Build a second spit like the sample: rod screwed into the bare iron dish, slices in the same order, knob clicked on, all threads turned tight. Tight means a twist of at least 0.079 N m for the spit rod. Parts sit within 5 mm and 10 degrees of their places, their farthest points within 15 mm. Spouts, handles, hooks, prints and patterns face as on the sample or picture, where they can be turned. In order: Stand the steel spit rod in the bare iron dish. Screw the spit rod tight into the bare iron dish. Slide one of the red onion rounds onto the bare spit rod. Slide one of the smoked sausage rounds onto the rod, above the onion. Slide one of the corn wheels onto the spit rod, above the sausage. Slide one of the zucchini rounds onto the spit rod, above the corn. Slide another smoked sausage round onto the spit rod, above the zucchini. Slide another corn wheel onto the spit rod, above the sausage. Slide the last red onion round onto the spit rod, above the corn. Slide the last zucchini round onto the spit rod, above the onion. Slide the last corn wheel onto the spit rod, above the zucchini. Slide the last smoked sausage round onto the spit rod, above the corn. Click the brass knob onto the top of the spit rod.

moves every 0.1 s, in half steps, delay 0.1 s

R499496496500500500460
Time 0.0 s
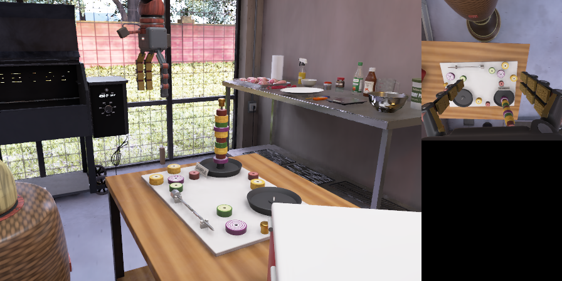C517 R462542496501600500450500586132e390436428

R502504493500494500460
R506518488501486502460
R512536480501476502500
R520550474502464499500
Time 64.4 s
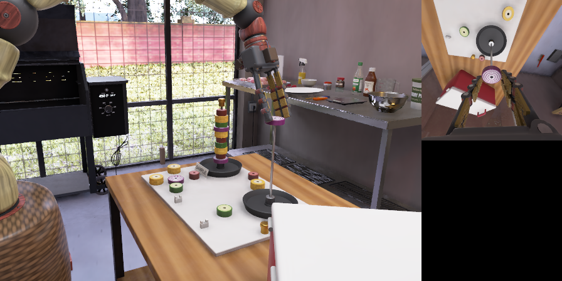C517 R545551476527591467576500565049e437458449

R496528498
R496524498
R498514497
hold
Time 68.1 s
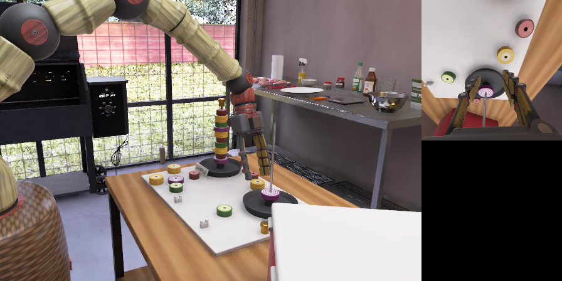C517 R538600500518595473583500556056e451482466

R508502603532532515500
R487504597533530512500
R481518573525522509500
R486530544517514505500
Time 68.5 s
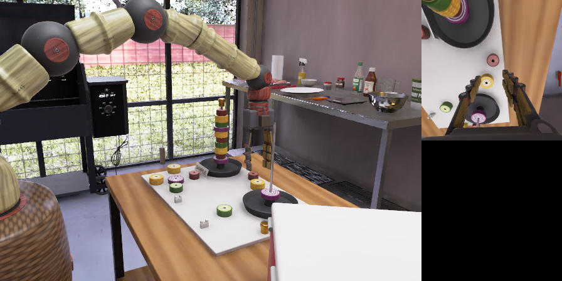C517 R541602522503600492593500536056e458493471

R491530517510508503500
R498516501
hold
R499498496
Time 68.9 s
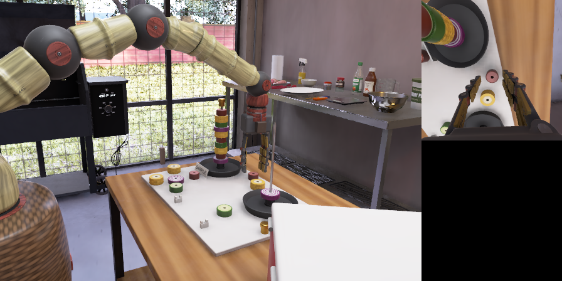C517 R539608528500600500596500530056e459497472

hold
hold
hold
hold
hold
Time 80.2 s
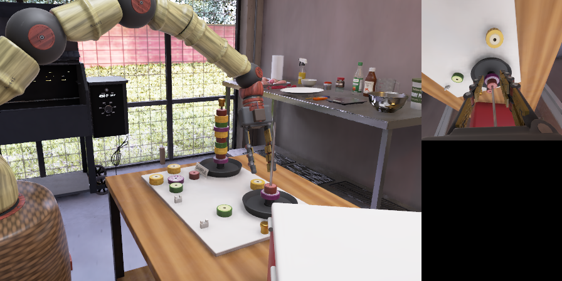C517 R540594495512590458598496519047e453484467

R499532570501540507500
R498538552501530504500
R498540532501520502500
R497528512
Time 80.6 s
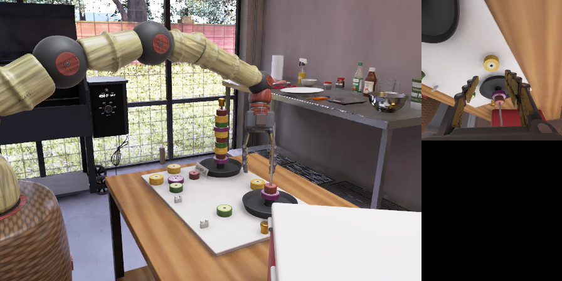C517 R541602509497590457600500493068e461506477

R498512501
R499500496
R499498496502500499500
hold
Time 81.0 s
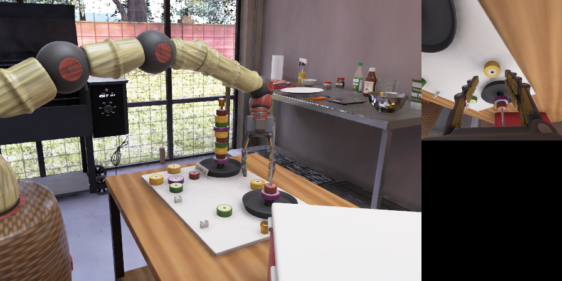C517 R540606510496590457600500491068e462512479

hold
R499510496
R499522496500500500469
R498530494
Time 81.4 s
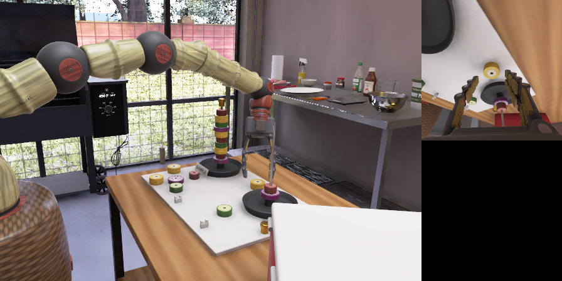C517 R541607510496590458600500491068e462512479

R499526496
R499514496
hold
hold
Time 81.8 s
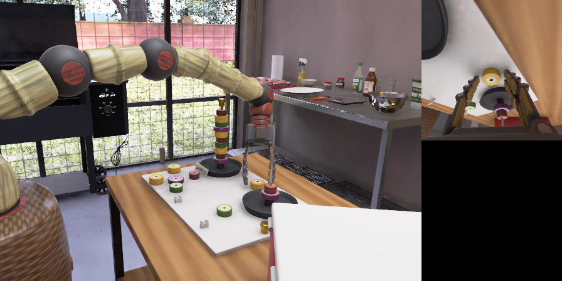C517 R541612510496590457600500491061e463516479

R496496495
hold
hold
hold
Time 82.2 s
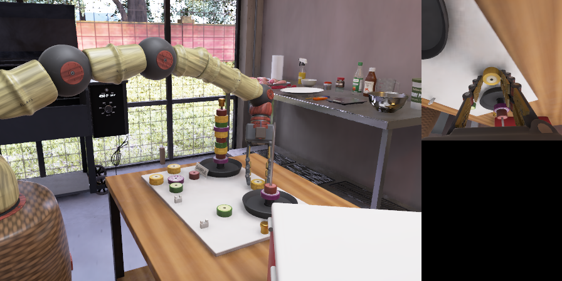C517 R541612510496590457600500491044e463516479

hold
R498472494502500499493
R498444494502500499504
R500410487
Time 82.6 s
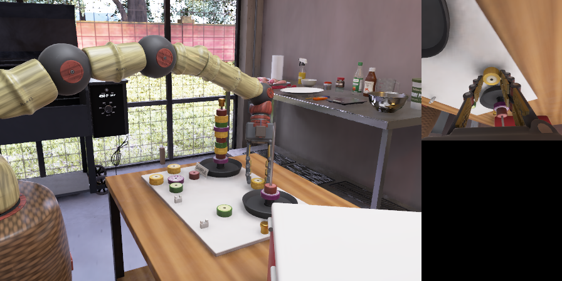C517 R541609510496591458600500491043e463515479

R499394476
R502386468
R503388462
R505390461
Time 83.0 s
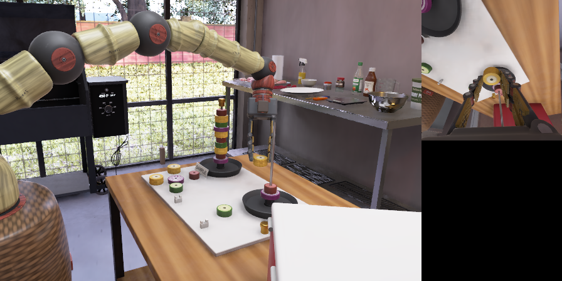C517 R541587505497591458600499491043e460501475

R505388461
R503390459
R502390460
R502388460
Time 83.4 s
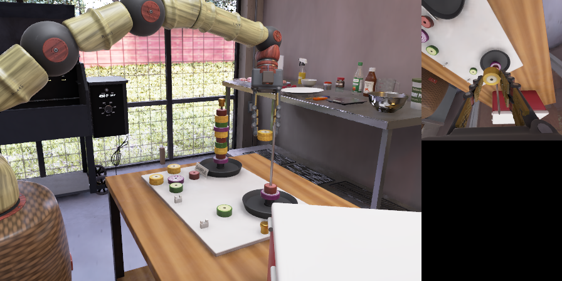C517 R543564497497591458600499491043e457489469

R505390458
R505406448
R504428438
R505468429
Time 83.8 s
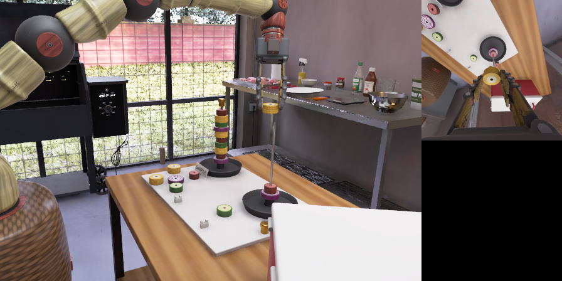C517 R544543488497591458600499491043e455480463

R505500429
R504510453
R502504480
R498500497500500500500
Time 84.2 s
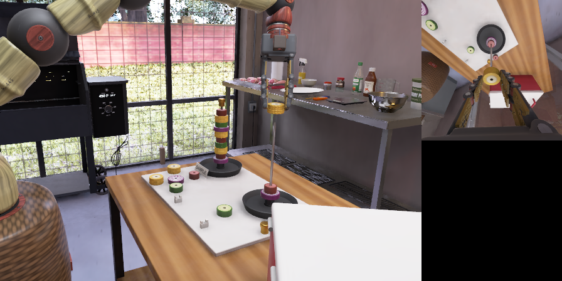C517 R545543476496591458600500490043e454475456

hold
hold
hold
hold
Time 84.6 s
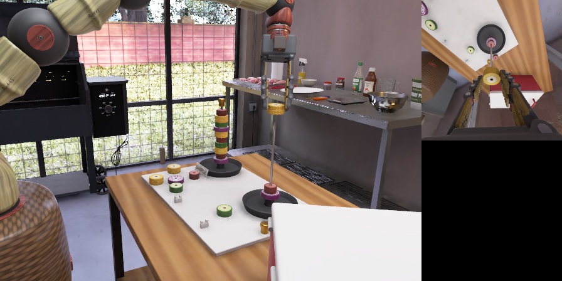C517 R545543476496591458600500490043e454474456

hold
hold
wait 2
R495514497
R493530495
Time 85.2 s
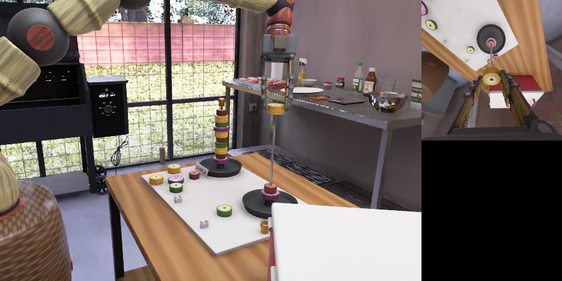C517 R545543476496591458600500490043e454474456

R495534497
R498526497500500500500
R498526497
R498528497
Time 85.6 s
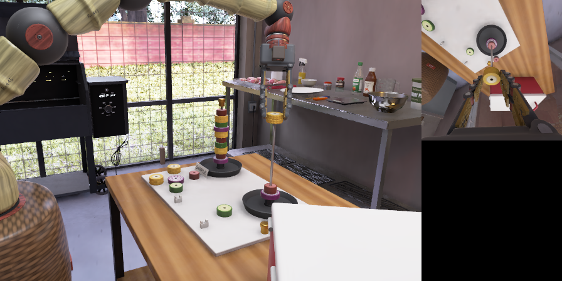C517 R545550476496591458600500490043e454475456

R496536498
R498542497
R498542497
hold
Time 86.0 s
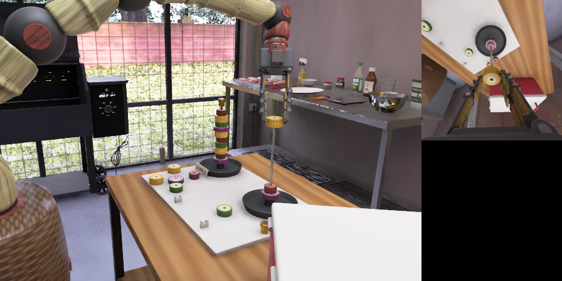C517 R545552476497591458600499490043e455476457

hold
hold
R495538497
R496560498
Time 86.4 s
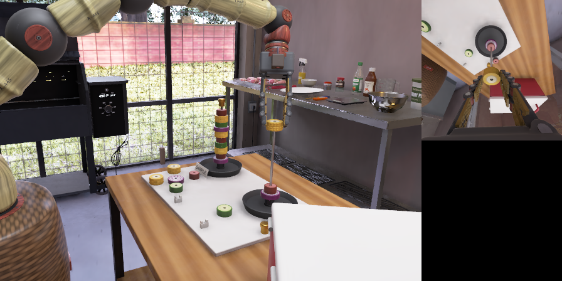C517 R545554476496590457600499490043e455477457

R496588498
R495606497
R495616497
R495616497
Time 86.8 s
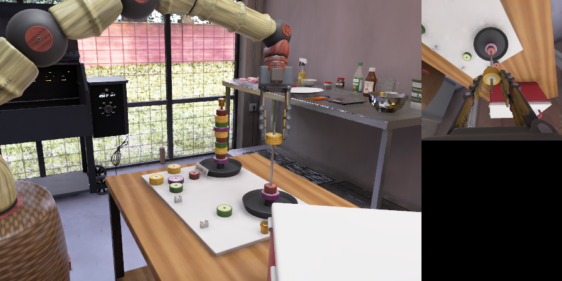C517 R545566476496590457600499490043e457481458

R495616497
R495614497
R493602498
R493586498
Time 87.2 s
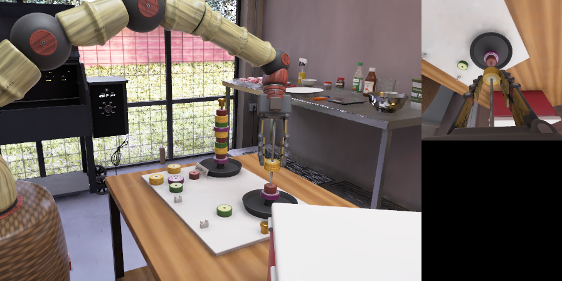C517 R545585476496590457600500490043e461488460

R493566498
R493554498
R493540498
hold
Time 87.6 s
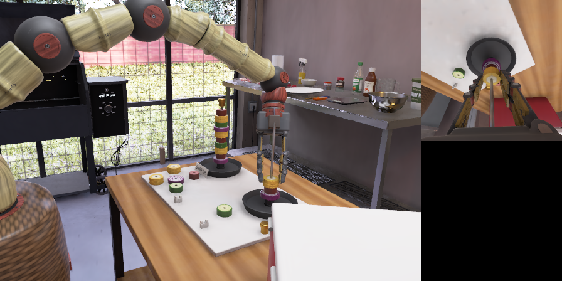C517 R545595476496590457600500490043e463492461

hold
R495514497501500502510
R495500497
R495498497
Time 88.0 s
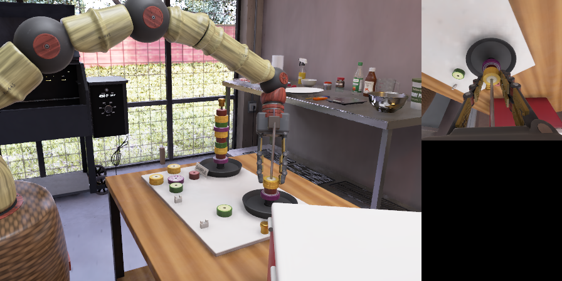C517 R545596476496590457600499490043e463493461

Re507490499
R493498498
hold
hold
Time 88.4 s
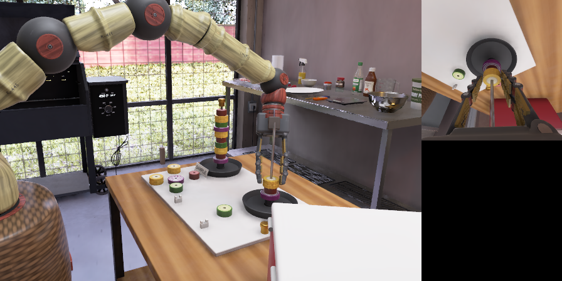C517 R545596476496590457600500490053e462491461

R496492498503500500506
R499482511
R502468529500500500500
R504450550
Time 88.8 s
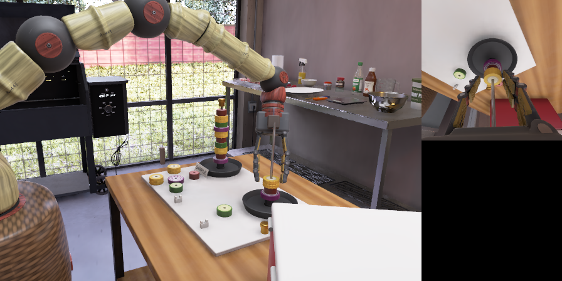C517 R545594477496591458600500490059e462490460

R501442563
R489450554500494500500
R470472534500488500505
R448496503500480500500
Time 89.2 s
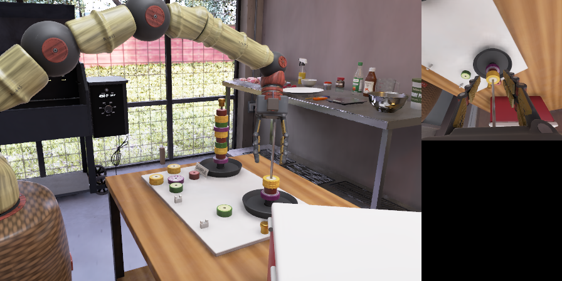C517 R545585489496591458600500492059e460491466

R430516479500472500500
R421532461500468500500
R422536452503466500500
R427540443501464502500
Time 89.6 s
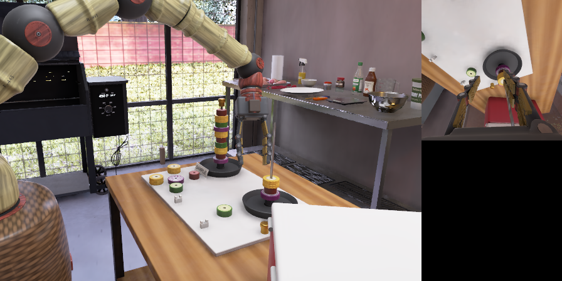C517 R531587487505590457599500511063e449477464

R434540435500464500500
R441542429500466500500
R449542428501470502500
R464544444501478502500
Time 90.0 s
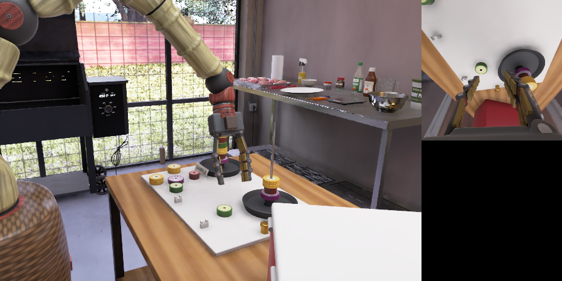C517 R517597474517590461593499537064e439466457

R480544465500486500500
R492532483498494501500
R498516494
hold
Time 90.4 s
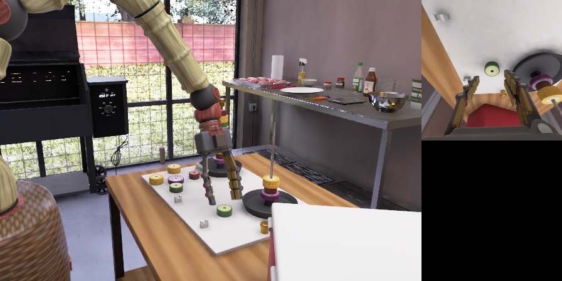C517 R512606466521591463588500548064e438466454

hold
Re516492508
R498496497
hold
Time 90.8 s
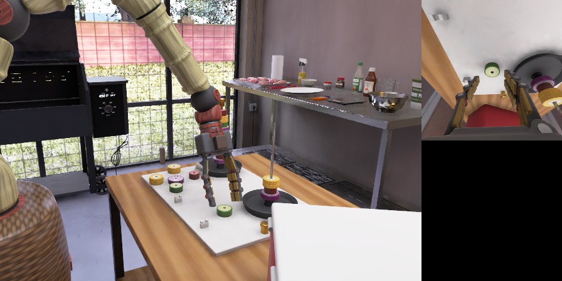C517 R512607466520590463588500548064e438466454

R499500498
R500510497
R500520497500500500473
R500526497
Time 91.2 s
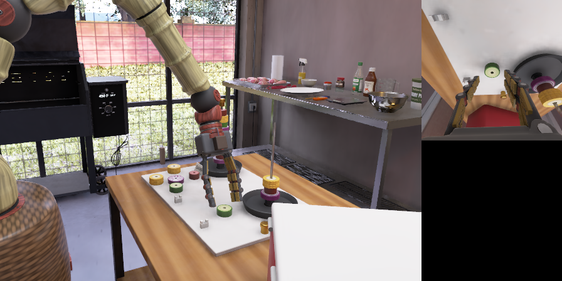C517 R512608466520590463588500548064e439467455

R502522499
R499512498
hold
R496498495
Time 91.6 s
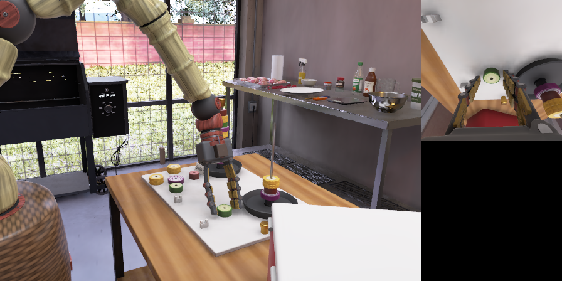C517 R512613467520590462588500548055e441470456

hold
hold
hold
hold
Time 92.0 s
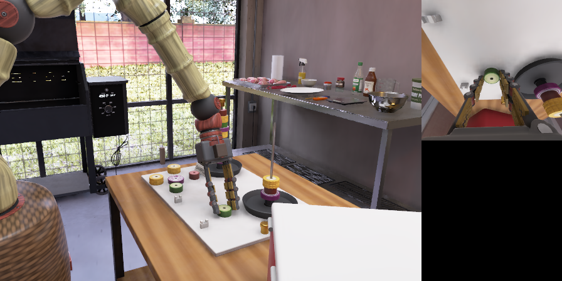C517 R512613466520590463588500548040e441470456

R500474497500500500496
R503444498
R508412501
R515396503
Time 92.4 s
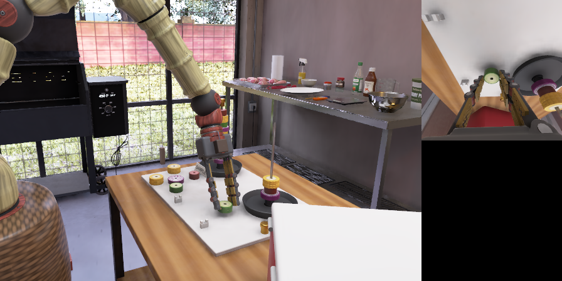C517 R513608466521590463588500548040e439467454

R528388506
R535390508
R539390510500500500500
R536390510
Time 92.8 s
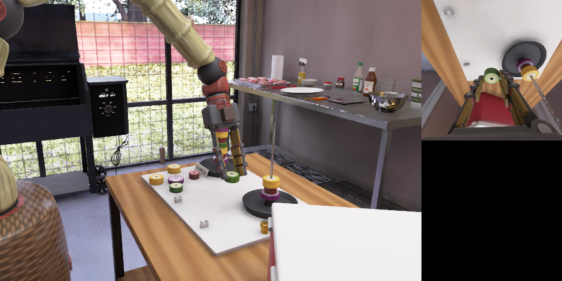C517 R518585468520591463588500548039e433458450

R535390508
R535390508
R536390507
R537394509
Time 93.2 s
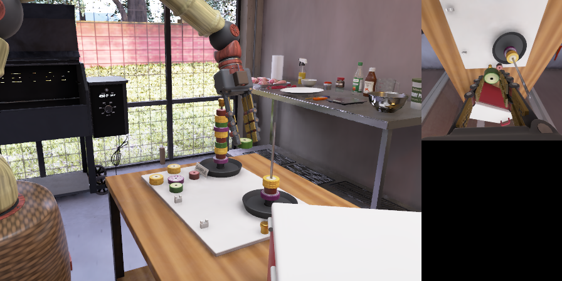C517 R525562470521591463588500548039e430453447

R547408511
R556428517500500500500
R565468518
R564502516
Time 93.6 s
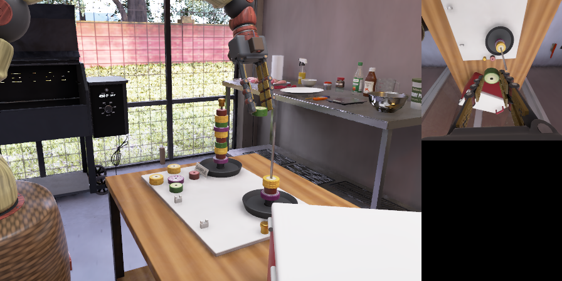C517 R535542473520591463588500548039e433454448

R541514511
R515506503
hold
R493496495
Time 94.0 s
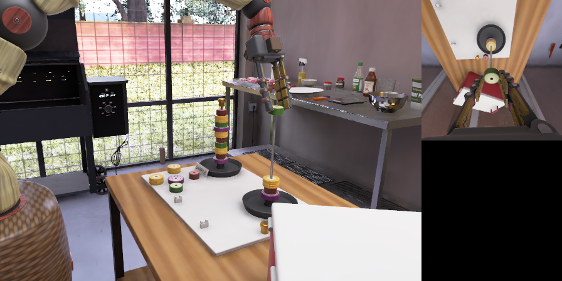C517 R545544477520591462588501548039e440460451

hold
hold
hold
R500498497
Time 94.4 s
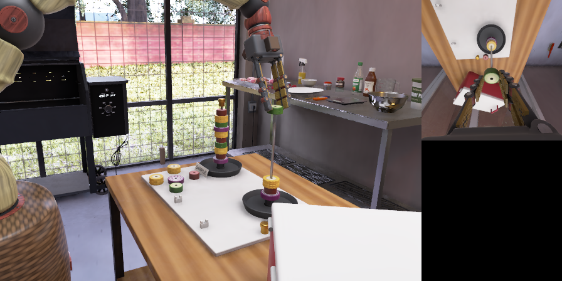C517 R544543476520591463588500548039e440460451

R499496496
hold
hold
hold
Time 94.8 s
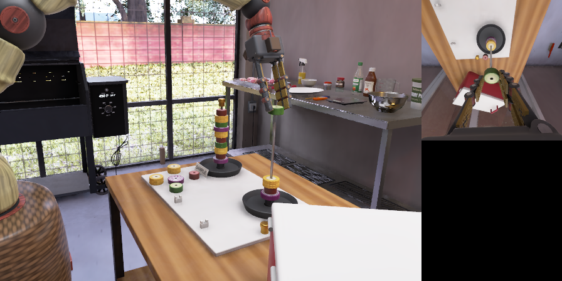C517 R545543476520591463588500548039e440460451

hold
R498512497
R498526497
R496530495
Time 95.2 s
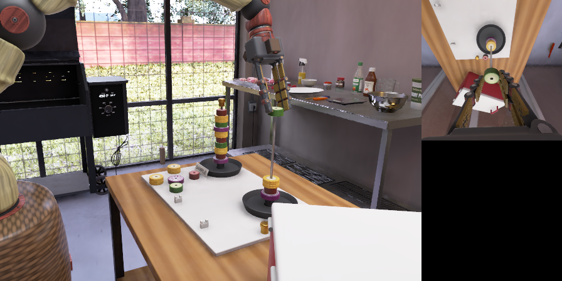C517 R545545476520591463588500548039e440460451

R498524497
R498520497
R498520497
R498524497
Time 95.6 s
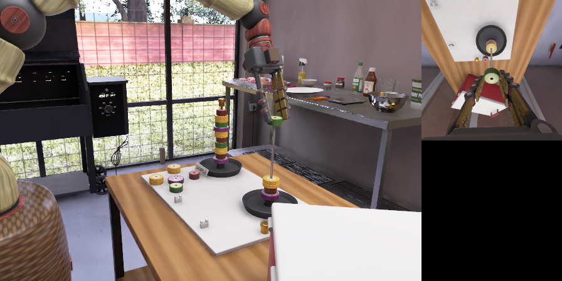C517 R545551476520590463588500548039e441461451

R499524498
R499516498
Re511502507
hold
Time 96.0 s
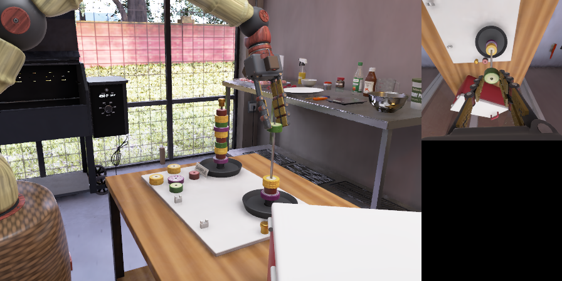C517 R545555476520590462588500548039e442463452

hold
R498518497
R498542497
R498570497
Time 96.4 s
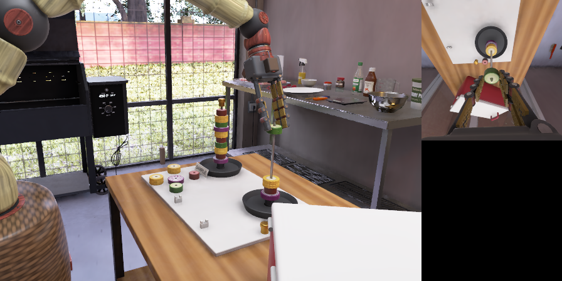C517 R544558476521591463588500548039e443462452

R499588498
R499598498
R498596497
R496586498
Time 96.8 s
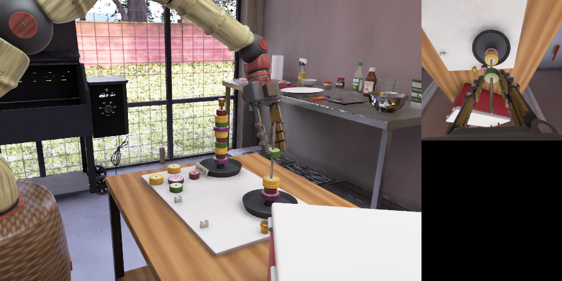C517 R545576476520590462588500548039e447468455

R496570498
R498552497
R498534497
R498516497
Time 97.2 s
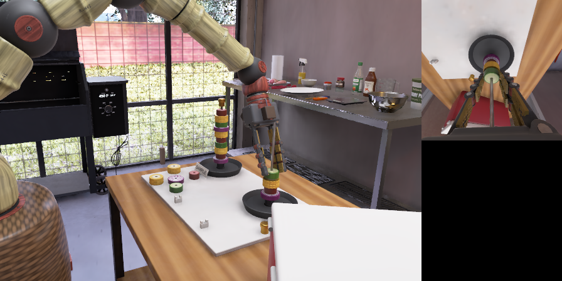C517 R545589476520590463588500548039e451474457

hold
R498508497
hold
R498506497500500500510
R498502497500500500507
R498500497501500502511
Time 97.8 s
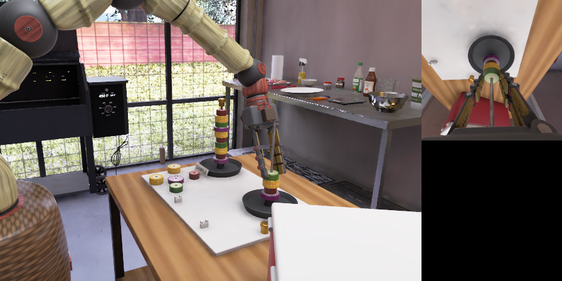C517 R545590476521590462588500548039e451475457

R498498497
hold
hold
hold
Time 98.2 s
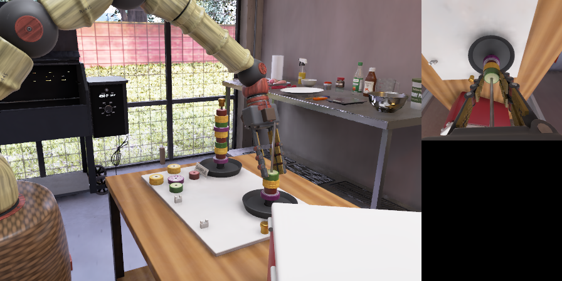C517 R545590476520591463588500548039e451474457

hold
hold
hold
R497494500500500500506
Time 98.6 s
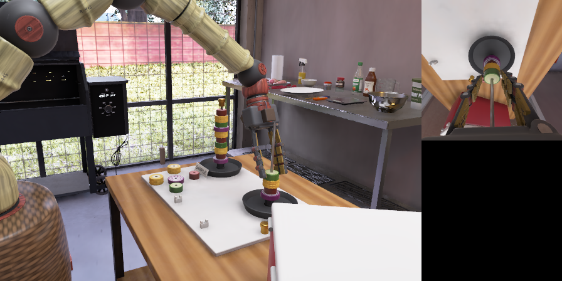C517 R545590476520591463588500548051e451474457

R488492517
R477486539
R466472557502502499500
R461454564503504500500
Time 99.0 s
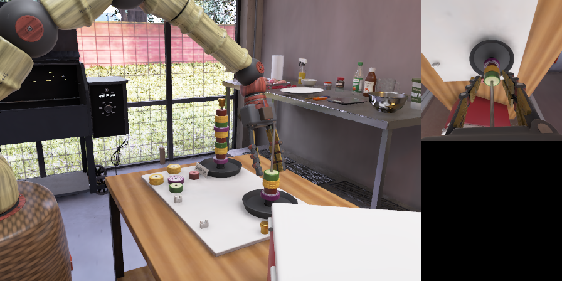C517 R542589480520591463588500548057e450474459

R470426546504510502500
R485406522508516504500
R495394504511520504500
R501390494511520507500
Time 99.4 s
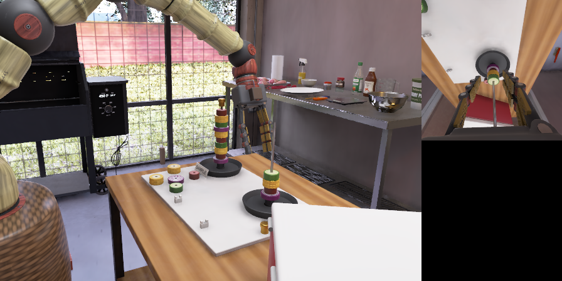C517 R536575491517592464591499542057e444469461

R503388490512520506500
R503392485512522506500
R506398469511524504500
R511412453512526503500
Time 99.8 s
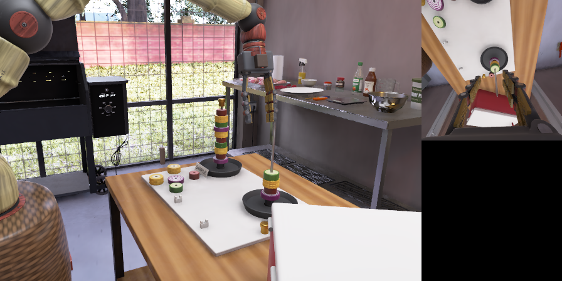C517 R537552490509595471596500528057e443464456

R518446432512524503500
R521486417512522503500
R523530416511522501500
R522560421511522501500
